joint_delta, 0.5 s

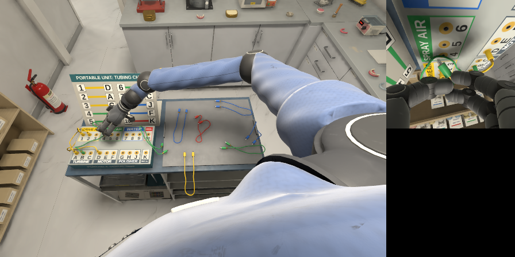R joints 59 29 -87 94 -32 -3 -16, 741 171 124, 10 77 -64, -92 32 24, 0, tips 0 -8 159, 15 10 160, -15 2 160. Torso joints 919. Base. Head -25 58. Camera 120 -35 900, 47 -22 -85, -43 -90 0

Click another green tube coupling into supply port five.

R472502507488544514525500t500503498i500498499m500497499 T501 B500500500 E501500
